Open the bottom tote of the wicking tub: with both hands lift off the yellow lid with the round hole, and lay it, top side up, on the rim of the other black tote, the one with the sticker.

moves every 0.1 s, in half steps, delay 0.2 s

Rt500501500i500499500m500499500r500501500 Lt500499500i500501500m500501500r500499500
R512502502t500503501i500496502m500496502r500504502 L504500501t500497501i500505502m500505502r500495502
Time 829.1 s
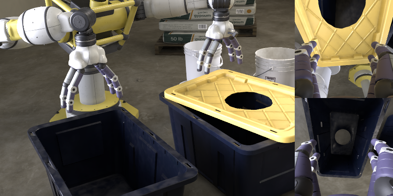C524 R436674651500600500583500555202t529383735i529616735m471616735r471384735e324607684 L591683771500600500417500445202t529617735i529383735m471383735r471617735e603616887

R529502504498500498500t500512503i500483505m500483505r500517505 L509500505498500500500t500488503i500517505m500517505r500482505
R554504508495500497500t500504499i500496499m500496499r500504499 L519502507498498502500t500496500i500504500m500504500r500496500
R573506511493498493500t500502499i500500498m500500498r500500498 L526502510496498503500t500498499i500500498m500500498r500500498
R592508516491498493500t500499498i500504497m500504497r500496497 L532502513494498503500t500501498i500496497m500496497r500504497
R602508516491498491500t500503500i500497499m500497499r500503499 L537500516494498503500t500497499i500502498m500502498r500498498
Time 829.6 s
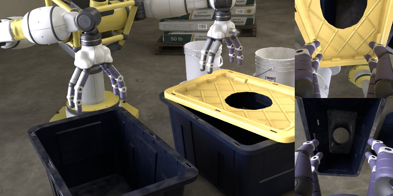C524 R444674652502600498583499555190t529391735i529606737m471606737r471393737e328607684 L593683771499600499417499444191t529609736i529393737m471393737r471607737e603617888

R610508517491498491500i500498500m500498500r500502500e573490499 L539500516494498503500t500498500i500502500m500502500r500498500
R610510517490498489500t500510502i500487503m500487503r500514503e573490501 L539500514494498503500t500490502i500514503m500514503r500486503
R608508517490498489500t500505500i500495500m500495500r500505500e567492504 L537500514494498503500t500495500i500505500m500505500r500495500
R610510515490498487500t500502500i500499500m500499500r500501500e565498504 L537502514496496503500t500498500i500502500m500502500r500498500
R608508517490498487500t500505501i500491501m500491501r500509501e570500505 L537502516496496503500t500494501i500509501m500509501r500490501
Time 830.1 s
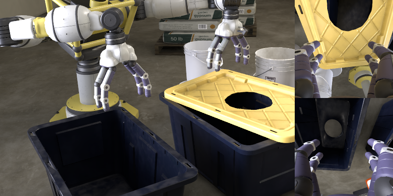C524 R472676656508599491582499557177t529398736i529601737m471601737r471400737e348605683 L603683775496600494418494443177t529602736i529400737m471400737r471600736e605619895

R610512517488498488500t500502500i500498499m500498499r500502499 L539506516494498503500t500498499i500503499m500503499r500497499
R612510517488498488500t500509499i500493498m500493498r500507498 L541502516494498501500t500491498i500507498m500507498r500493498
R608506515488498488500t500509498i500494498m500494498r500506498 L537500516494498501500t500491499i500506498m500506498r500494498
R608512515490498489500t500508499i500491499m500491499r500509499 L537504514494498501500t500491500i500509499m500509499r500491499
R610514517490498487500t500506500i500495500m500495500r500505500 L539508516494496503500t500493500r500495500
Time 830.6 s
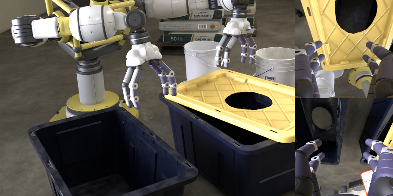C524 R502679660515597483581497558162t529406735i529593735m471593735r471407735e369605685 L613683779493599490420489442161t529594734i529407735m471407735r471592735e607621902

R610512517488498488500t500506500i500495500m500495500r500505500 L539504514494496503500t500493500i500505500m500505500r500494500
R610510517488498488500t500507500i500495500m500495500r500505500 L537504514494498503500t500499501i500504501m500504501
R610514517488498488500t500507500i500495500m500495500r500505500e573502529 L539508516496498503500t500497501i500515501m500515501r500485501
R610516515488498486500t500507500i500494500m500494500r500506500e569506530 L539510516494496503500t500498500i500506500m500506500r500494500
R608514515486498486500t500507500i500495500m500495500r500505500 L535508515494496501500t500490499i500504499m500504499r500495500
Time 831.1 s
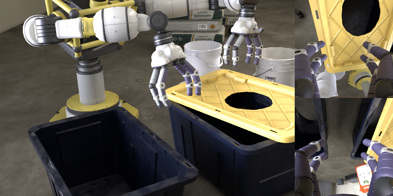C524 R531682663523594476580496559140t529418735i529584735m471584735r471417734e392608691 L623685783490598486421483441142t529585735i529417735m471417735r471582734e608624908

R608514517486498486500t500506500i500494500m500494500r500506500 L537510514494496501500t500494500i500501500m500501500
R606520516486498486500t500506500i500495500m500495500r500505500 L537514514494498503500t500496500i500513500m500513500r500487500
R608522515485496484500t500505500i500494500m500494500r500506500 L539516516492498503500t500498500i500506500m500506500r500495500
R608524515485496484500t500505500i500489500m500489500r500511500 L539518516492496503500t500489500i500505500m500505500r500495500
R606526516483498484500t500502500i500495500m500495500r500505500 L537522514492496503500t500498500i500504500m500504500r500496500e502508526
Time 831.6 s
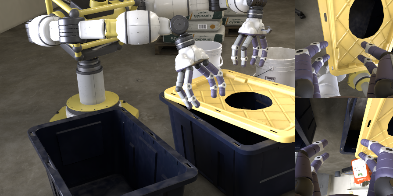C524 R560687667531589467579495561121t529429735i529575734m471575734r471425734e414611701 L633688786487597481423478440120t529576735i529431735m471431735r471569735e609627912

R606532516481498483500t500504500i500495500m500495500r500505500 L537526514492496503500t500493500i500516499m500516499r500484499
R599538515481498481500t500504500i500494500m500494500r500506500 L535532515492496503500i500502500m500502500r500498500
R589538512483498482500t500512499i500482499m500482499r500517499 L530534513492496503500t500490499i500509499m500509499r500491499
R566538510488498488500t500504500i500494500m500494500r500506500e538530537 L524536510494496501500t500498499i500493500m500493500r500507500
R545532505t500497500i500504500m500504500r500495500e525520529 L515530508t500501500
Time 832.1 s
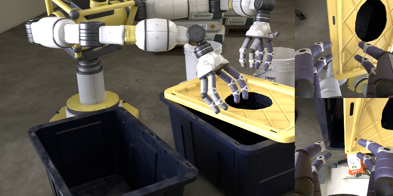C524 R588695671542580458577493563104t529435735i529564734m471564734r471436734e434620715 L643695790483595474426471439100t529566735i529440734m471440734r471560734e609630918

R522520501495498495500 L507520503
R510510498 L502512502
Rr500498500
Ri500501500m500501500
hold
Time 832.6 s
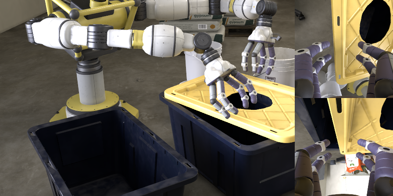C524 R597701672545577455576493564104t529435734i529564734m471564734r471435734e442626722 L646701791483595472427469439105t529565735i529435734m471435734r471565734e609634920

hold
R500508500 L500512498
R500518500t500501500i500499500m500499500r500501500 L500526498t500499500i500501500m500501500r500499500
R500528500t500503500i500496500m500496500r500504500 L500544500t500497500i500504500m500504500r500495500
R500536498t500510499i500485499m500485499r500515499 L500558500t500489499i500516499m500516499r500484499
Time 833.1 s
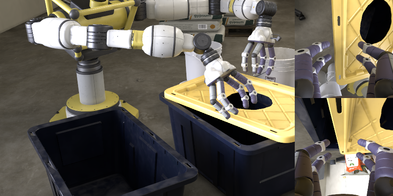C524 R597702672546577455576493565104t529435734i529565734m471565734r471435734e442626722 L646702791484595472427469439105t529565735i529435734m471435734r471565734e609634921

R500534500t500505500i500495500m500495500r500505500 L500556500t500495500i500505500m500505500r500495500
R500530500t500500501 L500546500t500499500
R500520502t500507499i500491499m500491499r500509499 L500532500t500493499i500509499m500509499r500491499
R500512500t500506500i500494500m500494500r500506500 L500520502t500494500i500506500m500506500r500494500
Rt500512501i500489501m500489501r500511501 L500510500t500489501i500511501m500511501r500489501
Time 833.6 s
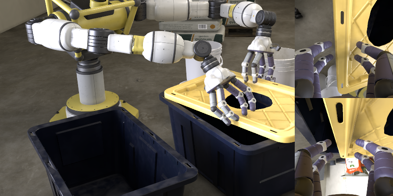C524 R597710672546577455576493565091t529441735i529557734m471557734r471442734e442631722 L646716791483595472427469439090t529558734i529443734m471443734r471557734e609639921

R500502500t500511501i500490501m500490501r500510501 L500504500t500489501i500510501m500510501r500490501
Rt500512500i500489500m500489500r500511500 Lt500488500i500511500m500511500r500489500
Rt500513500i500488500m500488500r500512500 Lt500487500i500512500m500512500r500488500
Rt500508500i500488500m500488500r500512500 Lt500500499i500499500m500499500r500487500
Rt500506498i500491498m500494498r500506498 Lt500501499m500499499r500487499
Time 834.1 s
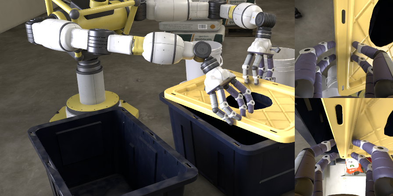C524 R597711672546576455576493565059t529459735i529543735m471540734r471459734e442631722 L646717791483595472427469439061t529543735i529456735m471456735r471544735e609641921

Rt500515494i500477492m500484493r500516493 Lt500489497i500515496m500515496r500488496
Rt500525491i500464487m500474489r500526489 Lt500478494i500530491m500531491r500475491
Rt500526490i500463486m500476490r500525490 Lt500471491i500542486m500543486r500462485
R500496500t500529490i500460486m500484494r500517494 L500498502m500541486
R500486500m500492498r500508498 L500488500
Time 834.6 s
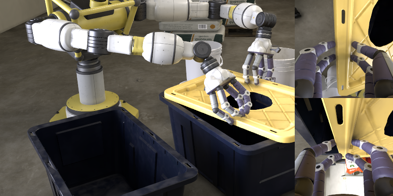C524 R597711672546577455576492565054t529461735i529541734m471513726r471487726e442632722 L645717791483594472428468439058t529541734i529457735m471456735r471540735e609641921

R500468500t500528491 L500470500r500464487
R498448498 L498448498
R489436494 L491438493
R478440487 L480440489
R473456484 L473456484e500476488
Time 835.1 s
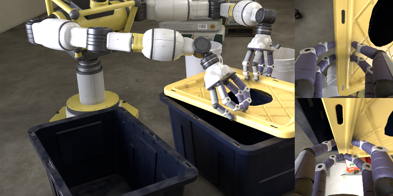C524 R597703672546576454576493565054t530461735i529541734m471510726r471489726e441629721 L645710791483594471428468439058t529540734i529457735m471457735r471539734e609639922

R471470484 L473468484e500480488
R478484487 L480480487e500488490
R489496494 L491496495e501496492
R498500498 Le499498496
hold
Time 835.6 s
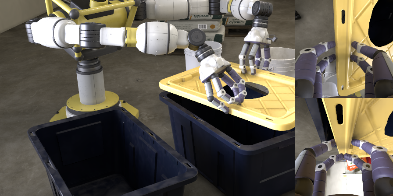C524 R590695668546576455576492565054t530461735i529541734m471510726r471489726e434622715 L639701787483594472427469439058t529540734i529457735m471457735r471539734e609634920

hold
R489500496 L491500495
R476502488 L480502487
R458494478500502500500 L464492475502502498500
R445490472500502500500 L453490469
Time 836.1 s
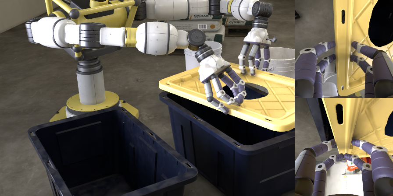C524 R589696667546577455576493564054t530461735i529541734m471510726r471489726e434622715 L638702787483594472428468439058t529540734i529457735m471457735r471539734e609634920

R430494465500502502500 L441494461504502499500
R416498456502504502500e427480447 L430496452504504499500
R405494450502504502500e416478444 L421494446502504500500e498494460
R403490450502502502500e413482449 L419492446502504500500e497490458
R401492451503504504500e414486455 L418492444502504500500e495490454
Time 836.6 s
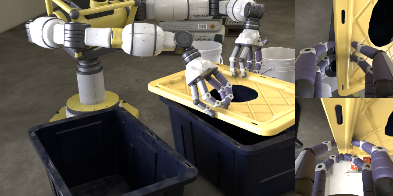C524 R571694658545576453578493562054t530461735i529541734m471510726r471489726e419618703 L623701776483594472426469440058t529540734i529457735m471457735r471539734e609634914

R401496449503504504500e417488458 L418494444504504499500e494494446
R401496449503504504500e413490461 L416496442504504499500e491496445
R399494447502504502500e412490465 L416494442502504500500e491494443
R403490450502504502500e412490471 L418490444502504500500e489492443
R401494449e413492475 L416494442504504499500e486492437
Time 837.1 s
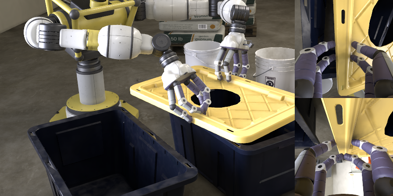C524 R545693645544576451580493560054t530461735i529541734m471510726r471489726e394615690 L600700761482595473424469443058t529540734i529457735m471457735r471539734e608633903

R401500449503504504500e413496477 L416498442504504499500e484494436
R401496449e414498481 L416496442502504500500e484494436
R401492451500504502500e412496483 L416494442502504500500e480492434
R399494449500504502500e413498487 L416494442502504500500e477492431
R401496451502504502500e416500491 L416494442504504499500e475492431
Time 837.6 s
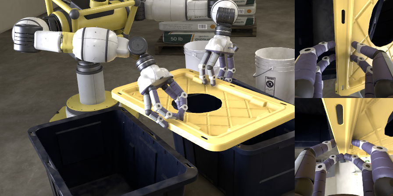C524 R519692632542576450581493558054t530461735i529541734m471510726r471489726e369613683 L578699746481594473422469445058t529540734i529457735m471457735r471539734e604632887

R401496451502504502500e416502493 L416496442502504498500e473492429
R403498450502504502500e418504497 L418498442502504498500e471492434
R403494450500504502500e419502501 L418496442t500471490r500465488e467492430
R401494451500504502500e419504503 L416496442502504500500e463492429
R403496450500504502500e422506506 L416498444e461492429
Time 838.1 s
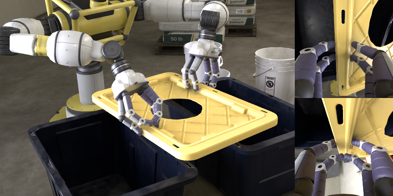C524 R493692619540576449583493555054t530461735i529541734m471510726r471489726e345614681 L555698731480594474421469448058t529540734i529457735m471457735r471539734e598631869

R403498450502504502500e422506508 L416498442502504498500e456492428
R403500450502504502500e425508510 L416498444e455492430
R403498452500504502500e427510512 L418498444502504498500e451492431
R401498451500504502500e425510514 L416500442e447494431
R403500450500504500500e430510517 L416502442502504498500e445494436
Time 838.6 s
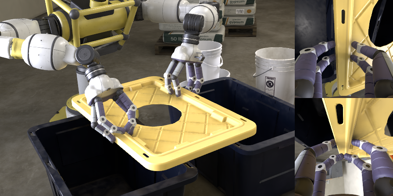C524 R466692605538577448585493552054t530461735i529541734m471510726r471489726e324616683 L533698716479595475419469451057t529540734i529457735m471457735r471539734e587630851

R401502451500504500500e432510517 L414504443e441494434
R401504453500504500500e434512518 L416504442502502498500e437496435
R401504451500504500500e438514520 L416504442502504498500e433498438
R403506450500506500500e443514521 L416508442e430498440
R403512450e447514521 L416514442499502496500e426500439
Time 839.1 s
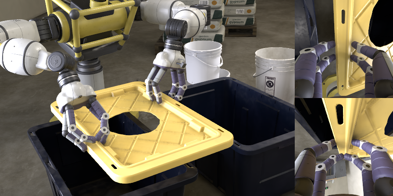C524 R440693592537577447587493549054t530461735i529541734m471510726r471489726e305620687 L510700700477595476417469453057t529540734i529457735m471457735r471539734e571630832

R405520452500504500500e449516520 L418522444499504496500e424506443
R410526455500504500500e454518519 L423528447e425510447
R423536463498504500500e464518516 L434538456500502498500e437516459
R443546474e475516510 L453548469e453522471
R467546485 L475550482e471524484
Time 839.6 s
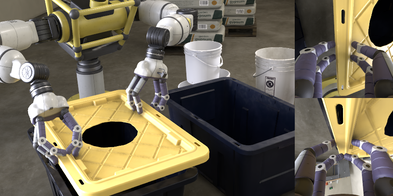C524 R415699579535577446588493547054t530461735i529541734m471510726r471489726e291624693 L488705685477595477416469456057t529540734i529457735m471457735r471539734e551632816

R485544492500502502500 L488546490e485522492
R496528499 L500530498e496514499
R500516502 L502518502502500498500e498508502
Ri501460486 L502508502e498502502
R498502502i501460486 Le498498500
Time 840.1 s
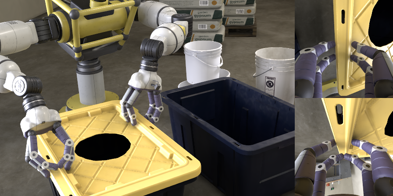C524 R409711576534576445589493546054t530461735i529541734m471510726r471489726e288627694 L482717682477594477416469456057t529540734i529457735m471457735r471539734e544638812

Ri501460486
Ri501460486
Rt500527491i501462488 Lt500472491i500538488m500539487r500467490
R500504500t500513496i501481495m500496498r500504498 L502504500500500498500t500487496i500519495m500519495r500484496
R500502500t500499500i500500501m500501500r500499500 L500502500t500501500i500500501m500500501r500500501
Rt500498500i500502500m500502500r500498500 Lt500502500i500498500m500498500r500502500
Rt500496500i500504500m500504500r500496500 L500502500t500503500i500496500m500496500r500504500
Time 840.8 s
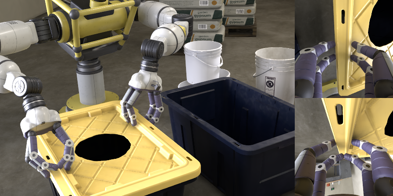C524 R408711577534577446589493546055t530461735i529541734m471511726r471489726e288628694 L483717682477594476416468457059t529541734i529457735m471456735r471540735e545639812

R500496500t500490500i500511500m500522504r500478504 L500498500t500511500i500489499m500489499r500513499
R500488502t500484500i500517500m500531507r500469507 L502490502t500518500i500485500m500486500r500519500
R497472507t500491500m500528506r500473506 L503472504t500511500i500490500m500491500r500513500
R494454511t500485500i500517500m500529504r500471504 L505454505t500515500i500484500m500485500r500516500
R487436518t500477500i500523500m500533502r500468502 L507434507t500522500i500476500m500476499r500523500
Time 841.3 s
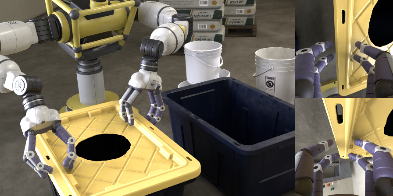C524 R408709577534577446589493546084t530446735i529555735m471537732r471463732e288628694 L483716682478595476415469457088t529557735i529444735m471443735r471556735e545638812

R482422527t500473500i500527500m500534501r500466501 L512420510t500521500i500478500m500478499r500522500
R479414532t500485500i500515500 L514414514
R479418534t500495499i500504499m500511499e465486522 L515418516t500504500
R483436531r500496499e476488516 L512436514
R485450523i500499500e480494513 L510450511
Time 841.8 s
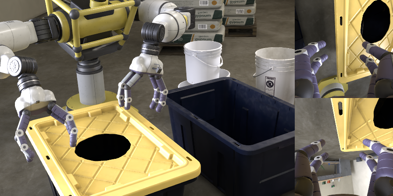C524 R404690584534576445589493546142t530417735i529584735m471580735r471420735e281626698 L486696685478594476415469457138t529582735i529418735m471418734r471582735e548629814

R490468514m500501500 L507470505
L504488501
hold
L500500500
hold
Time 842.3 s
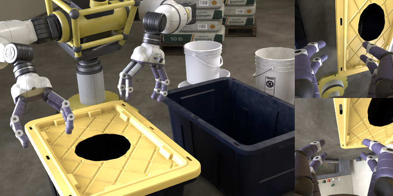C524 R401681588534577445589493546140t530418734i529583735m471583734r471417734e276624701 L488687687478595476415469457139t529582735i529417735m471418734r471582735e550623815

hold
hold
hold
hold
hold
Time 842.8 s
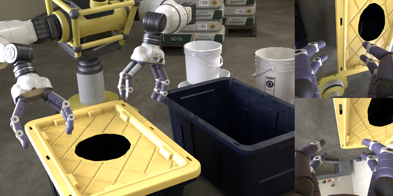C524 R401681588534577446589493546140t530418734i529583735m471583734r471417734e276624701 L487687687478595476415469457139t529582735i529417735m471418734r471582735e549623815

hold
hold
hold
hold
hold
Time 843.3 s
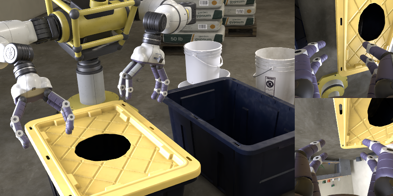C524 R401681588534577445589493546140t530418734i529583735m471583734r471417734e276624701 L487687687478595476415469457139t529582735i529417735m471418734r471582735e549623815

done
